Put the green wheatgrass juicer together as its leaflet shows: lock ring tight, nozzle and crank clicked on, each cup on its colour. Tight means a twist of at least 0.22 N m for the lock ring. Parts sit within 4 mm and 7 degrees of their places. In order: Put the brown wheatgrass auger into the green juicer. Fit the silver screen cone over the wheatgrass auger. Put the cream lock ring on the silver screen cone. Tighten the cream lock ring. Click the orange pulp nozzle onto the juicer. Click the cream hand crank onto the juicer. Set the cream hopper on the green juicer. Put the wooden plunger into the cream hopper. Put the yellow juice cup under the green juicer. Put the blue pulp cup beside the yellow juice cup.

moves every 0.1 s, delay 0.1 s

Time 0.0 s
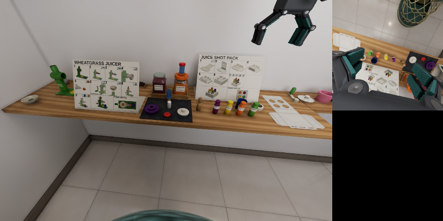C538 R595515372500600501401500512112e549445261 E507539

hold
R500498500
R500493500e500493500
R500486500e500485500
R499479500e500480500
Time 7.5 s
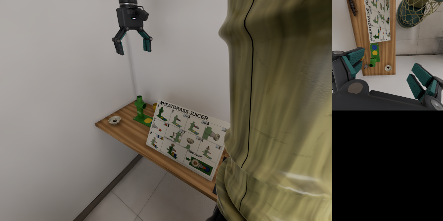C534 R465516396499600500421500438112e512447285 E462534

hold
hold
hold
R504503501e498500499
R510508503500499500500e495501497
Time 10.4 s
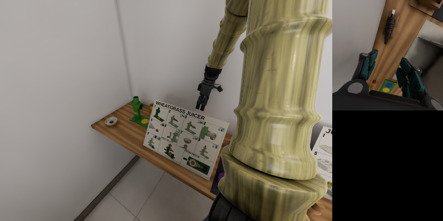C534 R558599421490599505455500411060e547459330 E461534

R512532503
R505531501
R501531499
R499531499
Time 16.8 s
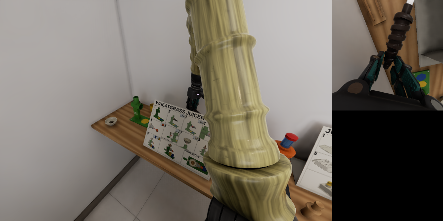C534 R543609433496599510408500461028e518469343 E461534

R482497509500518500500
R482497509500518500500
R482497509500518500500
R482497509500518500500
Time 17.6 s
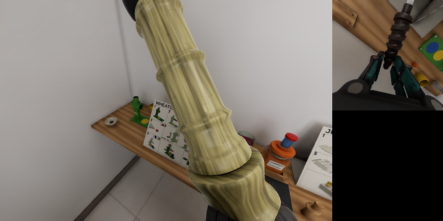C534 R527606442502599511402499518028e488481344 E461534

R482497509500518500500
R482497509500518500500
R481497510500518500500
R481497509500519500500
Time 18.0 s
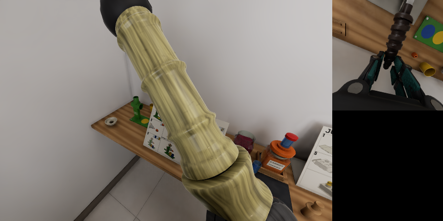C534 R519605446504599510410499545028e476488343 E461534

R482497508500519500500
R483499506500518500500e478519499
R483500504500518500500e479519499
R483501501500518500500e481517498
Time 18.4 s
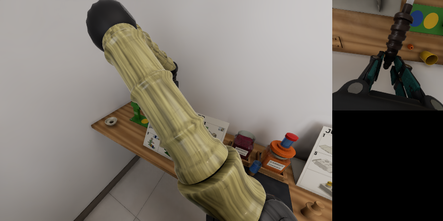C534 R511604450507599508427500568028e466497343 E461534

R484503499500518500500e482516497
R484505497500518500500e483516496
R485505495500518500500e484515495
R485507492500519500500e484514494
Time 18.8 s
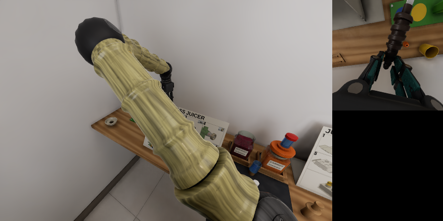C534 R503606450510599506449500586028e458504342 E461534

R485508490500519501500e484513493
R486509489500518500500
R486509488499518500500
R486509488499518500500e489508493
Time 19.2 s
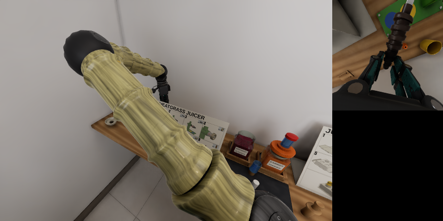C534 R497609446511599503476499597028e450511338 E461534

R486508489500518500500e497497494
R487505491500515501500e504489496
R489501493500512501500e506488497
R493499496500507500500e507489499
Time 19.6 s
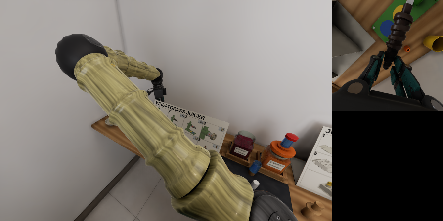C534 R491613442511599500502500600028e448511336 E461534

Re508490501
hold
R500499500500500501500
hold
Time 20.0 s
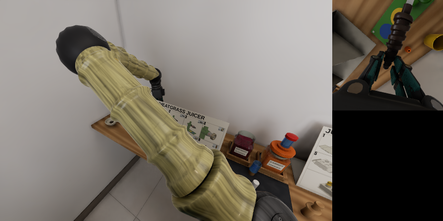C534 R489613441511599499508500600028e450507336 E461534

hold
R497499498500502500500e501497499
R494499497500505500500e502495498
R490499496500508500500e503493497
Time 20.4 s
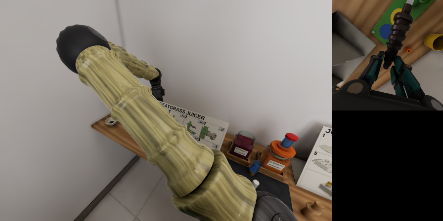C534 R488613440511599499510500600028e451507336 E461534

R486499495500511500500e504492497
R485499493500513500500e504491496
R487499492500513500500e505490496
R488498491500513500500e506489496
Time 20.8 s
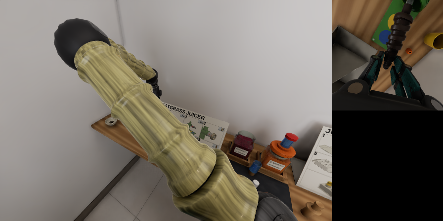C534 R483613438511599497526500597028e452504334 E461534

R490498490500514501500e507488497
R491499490500513501500e508488498
R490499492500511500500e509489499
R491499496500508500500e508492500
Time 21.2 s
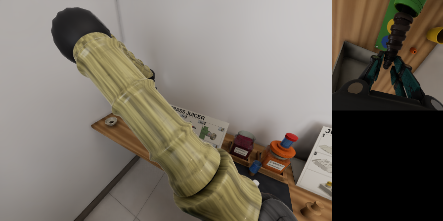C534 R478613434510599495545500589028e454499332 E461534

R491499500500504501500e506496502
R490499503e502500503
R489500506e499504503
R487499507500500500500e498505504
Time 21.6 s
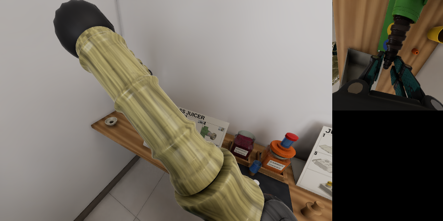C534 R474613434509599494552500586028e456497333 E461534

R486499508e497506504
R487499508e498506504
R489500506e498505503
R490499505e499504503
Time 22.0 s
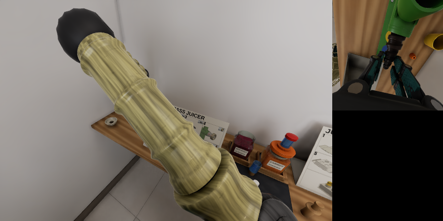C534 R468613438510599494552500586028e455500335 E461534

R492499505e499503502
R494499503e499503502
R496499502e500501501
Re500501501
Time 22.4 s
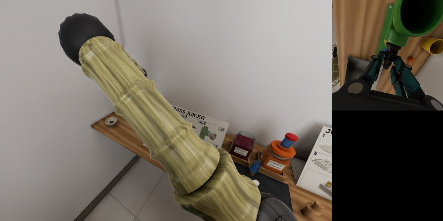C534 R465613440510599494552500586028e454502336 E461534

hold
hold
R499499500
R498499501
R497499501
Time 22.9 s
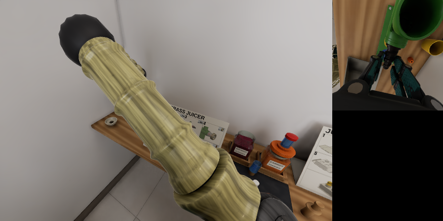C534 R464613440510599494552500586028e454502336 E461534

R496499502
R494499503
R492499504
R492499504
